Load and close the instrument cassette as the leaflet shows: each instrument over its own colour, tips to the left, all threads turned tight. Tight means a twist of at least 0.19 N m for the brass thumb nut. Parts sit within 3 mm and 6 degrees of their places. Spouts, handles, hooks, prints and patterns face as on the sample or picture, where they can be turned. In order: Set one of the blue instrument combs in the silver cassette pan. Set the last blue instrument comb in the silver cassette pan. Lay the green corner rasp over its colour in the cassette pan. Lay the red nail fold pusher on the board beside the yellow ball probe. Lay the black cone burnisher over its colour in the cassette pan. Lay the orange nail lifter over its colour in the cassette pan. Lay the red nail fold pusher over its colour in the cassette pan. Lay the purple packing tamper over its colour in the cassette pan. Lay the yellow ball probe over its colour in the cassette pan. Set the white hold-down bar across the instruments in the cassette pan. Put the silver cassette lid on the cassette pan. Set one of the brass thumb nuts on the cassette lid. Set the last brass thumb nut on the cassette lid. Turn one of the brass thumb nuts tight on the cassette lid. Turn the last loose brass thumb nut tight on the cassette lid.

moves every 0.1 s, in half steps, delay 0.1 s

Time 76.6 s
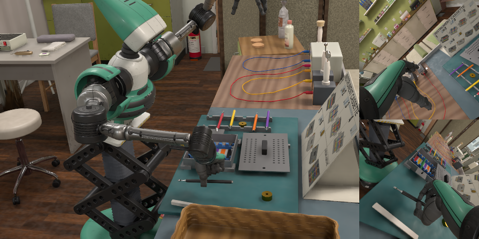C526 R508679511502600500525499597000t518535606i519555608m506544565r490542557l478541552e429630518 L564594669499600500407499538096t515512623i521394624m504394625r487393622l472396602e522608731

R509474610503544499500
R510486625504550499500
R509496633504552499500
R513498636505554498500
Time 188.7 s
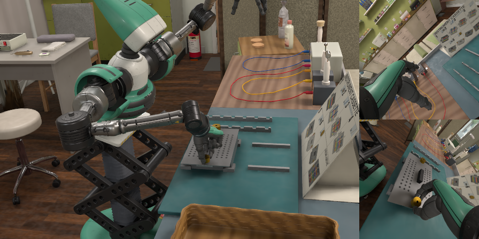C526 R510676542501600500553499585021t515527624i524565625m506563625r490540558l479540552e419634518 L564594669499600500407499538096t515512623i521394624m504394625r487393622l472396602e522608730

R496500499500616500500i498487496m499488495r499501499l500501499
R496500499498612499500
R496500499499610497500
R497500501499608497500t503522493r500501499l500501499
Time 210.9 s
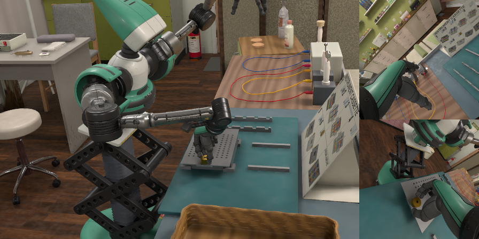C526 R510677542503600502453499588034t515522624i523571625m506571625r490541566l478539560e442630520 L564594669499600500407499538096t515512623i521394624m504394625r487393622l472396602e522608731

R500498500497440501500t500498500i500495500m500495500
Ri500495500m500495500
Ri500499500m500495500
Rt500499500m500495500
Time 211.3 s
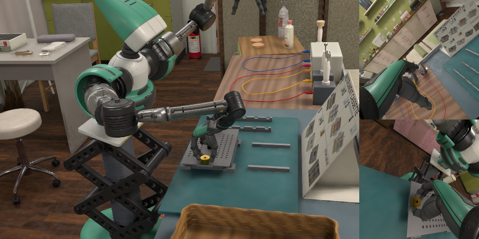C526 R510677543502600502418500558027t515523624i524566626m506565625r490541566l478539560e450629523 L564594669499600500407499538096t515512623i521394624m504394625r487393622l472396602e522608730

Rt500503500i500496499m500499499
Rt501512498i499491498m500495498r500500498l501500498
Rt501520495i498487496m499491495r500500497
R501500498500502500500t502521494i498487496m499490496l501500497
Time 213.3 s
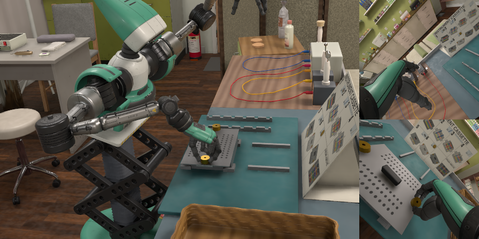C526 R509677541500600500600500491021t515527624i524564626m505562625r490542556l478541551e404636520 L564594669499600500407499538096t515512623i521394624m504394625r487393622l472396602e522608730

R496500501498618499500e586470484
R497500501500620500500
R497500501500620500500t501511498i498492498m500494498r500501500e624464498
R499500504499620502500t500501500i500499500m500499500r500501500
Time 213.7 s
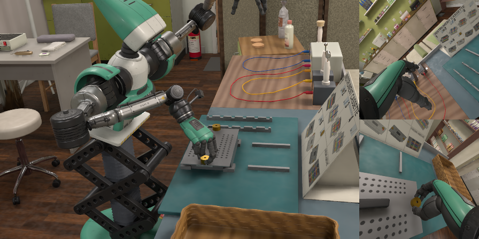C526 R509678541500600500563500423021t516526624i524564626m505562625r490542556l478541551e419632518 L564594669499600501407499538096t515512623i521394624m504394625r487393622l472396602e522608731

R499500504497578501500t500499500i500501500m500501500r500499500
R499500504497492501500t500499500i500502500m500502500r500499500
R497500501500418500500t501499500i500502500m500502500
R498500499500386500500t501498500i500503500m500502500
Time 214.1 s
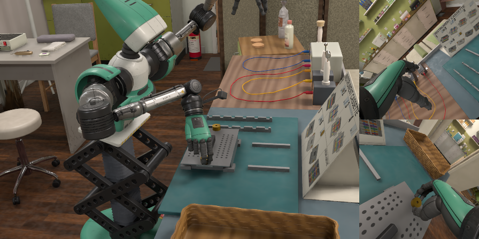C526 R509678541500600500521500402025t515524624i524566626m505564625r490541556l478541551e433628518 L565594669499600500407499538096t515512623i521394624m504394625r487393622l472396602e522608730

R500500500500382500500t500495500i500507500m500509500r500500503l500499502
R502500501500382500500t500497500i500506499m501509500r500499503l501498505
R502498501500384500500t500499500i499503499m501506500r500499507l500499504
R501498498501388498500m501501500
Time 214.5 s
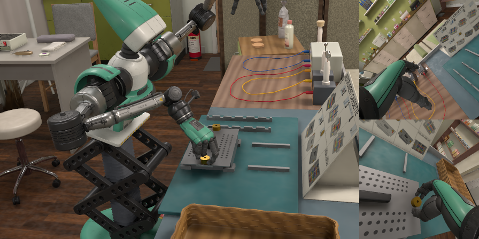C526 R509678542499600500584501447036t515521624i524572626m505571625r490541558l478540553e411634519 L564594669499600500407499538096t515512623i521394624m504394625r487393622l472396602e522608730

R501498498501390496500r500500503l500500502
R503498499501392496500r500500502
R502498501503392499500r500500502
R502500501502390501500r500500502l500500502e547488487
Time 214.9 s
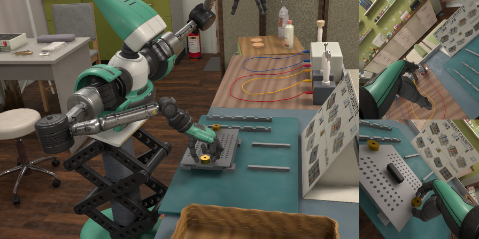C526 R509678541500600499598500520036t515521624i523572625m506572625r490540563l478540556e404637520 L564594669499600500407499538096t515512623i521394624m504394625r487393622l472396602e522608730

R502500501502384501500r500500502
R501498503501382498500e588476487
R501498503501382498500l501500501
R501498503501382498500
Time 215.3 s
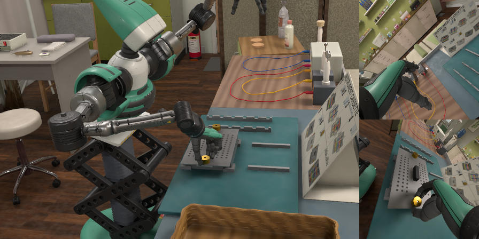C526 R509677542501600500555499583036t515521624i523572625m506572625r490540566l478540558e416634518 L564594669499600500407499538096t515512623i521394624m504394625r487393622l472396602e522608731

R501500503500382500500
R499500502499382502500l500500501e608486513
R499500502497382501500t500502500i500498500m500497500
R497500501497382501500t500504500i500496500m500495500e589486524
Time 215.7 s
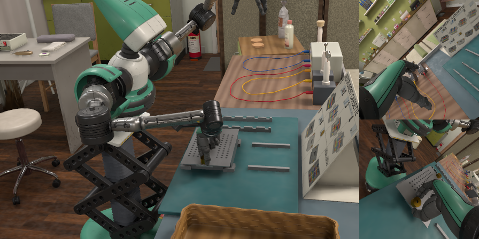C526 R510677542503600502478499598036t515521624i523572625m506572625r490540566l479539559e436631519 L564594669499600500407499538096t515512623i521394624m504394625r487393622l472396602e522608731

R497500501497388501500t500504500m500495500
R497500501499426502500t500504500i500496500m500495500
R499500502t499504500i500496500m500495500
Rt499499500i500496500m500495500
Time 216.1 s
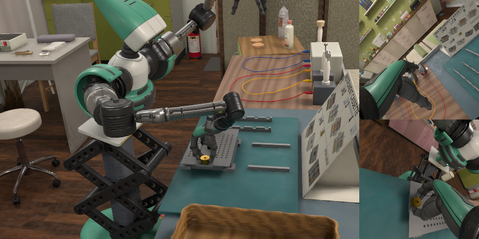C526 R510677543502600502420500560028t516525624i523568625m506567626r490540566l478539560e450629523 L564594669499600500407499538096t515512623i521394624m504394625r487393622l472396602e522608731

R498500499498500499500i500496500m500494500
Rt500505499i500499500m500498499
Rt501515497i499496499m500495497r500500498l501500498
R501500498500524500500t502523493i499492497m499492495r500500497
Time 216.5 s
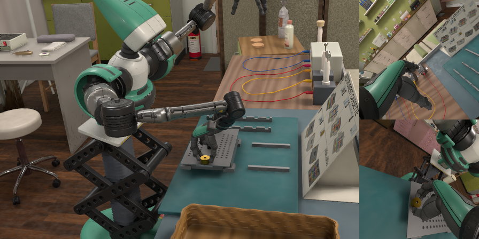C526 R509677543502600502418500558025t515524624i524565625m506563626r490540566l478539560e450629523 L564594669499600500407499538096t515512623i521394624m504394625r487393622l472396602e522608731

R501500498500566500500t502524493i499491497m499490496l501500497e464500487
R499500497500600500500i499490497m499489496r500500497
R499498497500614500500i499489497r500500497l500500498
R499500497500618500500r500500497l500500498
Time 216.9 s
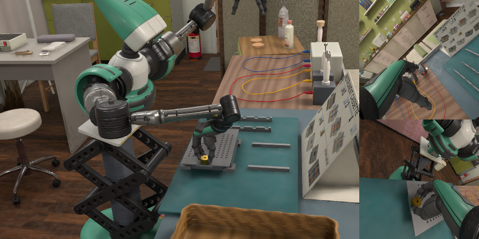C526 R510677542502600501445500584022t515528624i524566625m506563625r490540563l479540557e444630521 L564594669499600500407499538096t515512623i521394624m504394625r487393622l472396602e522608731

R499500497500620500500r500500497l500500498e393510485
R499500497501620498500
R498500499501618498500i498489497r500501497l500501498
R496500499501618498500
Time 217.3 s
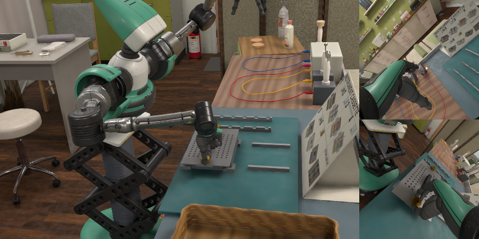C526 R510677542501600500523500597021t515528624i524566625m506563625r490540560l479540554e425632518 L564594669499600500407499538096t515512623i521394624m504394625r487393622l472396602e522608730

R496500499501620498500
R498500499501618498500r500501498l500501498
R498500499501612498500
R498500499500608500500
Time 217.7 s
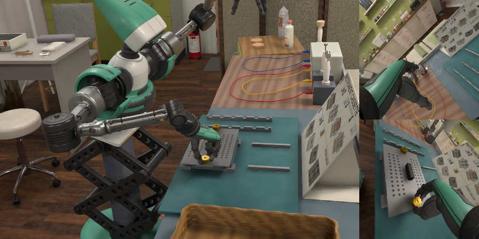C526 R510677541501600499587500550021t515528624i524566625m506563625r490541557l478541552e407636519 L564594669499600500407499538096t515512623i521394624m504394625r487393622l472396602e522608730

R497500501500608500500m500488495r499502499
R497500501498610499500
R497498501498612499500e550484486
R497498501498616499500
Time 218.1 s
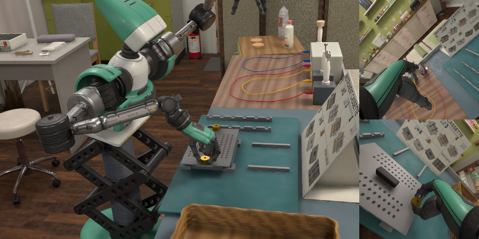C526 R509678541500600500597500478021t515528624i524566625m506563625r490543556l478542551e405636520 L564594669499600500407499538096t515512623i521394624m504394625r487393622l472396602e522608730

R499498502498618499500e607462487
R499500502498618499500t501515496i499492498m500492497
R499498502499618502500t500505499i500498499m500498499e630462506
R499500502499598502500t500499500i500501500m500501500
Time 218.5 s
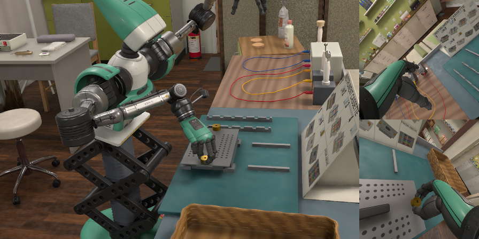C526 R509678541500600500552500414022t515527624i524565625m506563625r490543556l478542551e423630518 L564594669499600500407499538096t515512623i521394624m504394625r487393622l472396602e522608731

R502498501499520502500i500502500m500501500
R500498500499438502500t502499500i500503500m500501500
R498498499500392500500t502498500i500503500m500502500
R498500499498384499500t502495500i500506500m500508500r500499502l500499501
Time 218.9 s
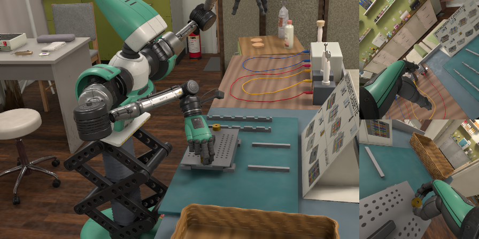C526 R509678542499600501533501406026t514525624i524567625m506565626r490543556l478542551e429629518 L565594669499600500407499538096t515512623i521394624m504394625r487393622l472396602e522608730

R500500500498382499500t500495500i500504501r500498504l500500503
R502500501500382500500t500498500i500502500m500504499r500499503l500499503
R502498501501384498500r500499506l501498506
R501498498501388498500
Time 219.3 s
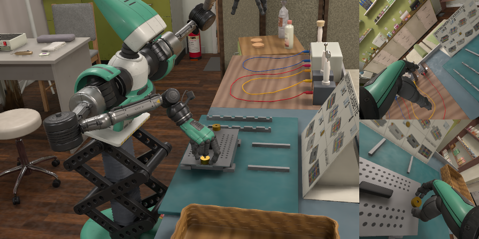C526 R509678542499600499586500450037t515521624i524573626m506572626r490541558l478541553e408635519 L564594669499600500407499538096t515512623i521394624m504394625r487393622l472396602e522608730

R501500498501392498500r500500504l500500503
R503500499503392499500r500500502l500500502
R502500501503390499500r500500502
R501498503503386499500e560484486
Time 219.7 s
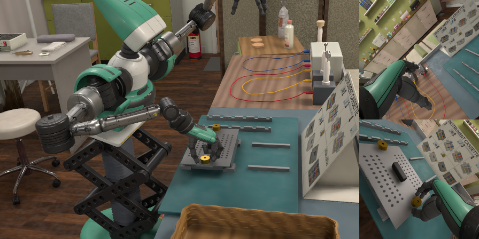C526 R509678541500600499595500532036t515521624i524572625m506572625r490541564l478539558e405636520 L564594669499600500407499538096t515512623i521394624m504394625r487393622l472396602e522608730

R501500503500384500500l501500501
R501498503500382500500e595474490
R501500503500382500500
R502498501500382500500
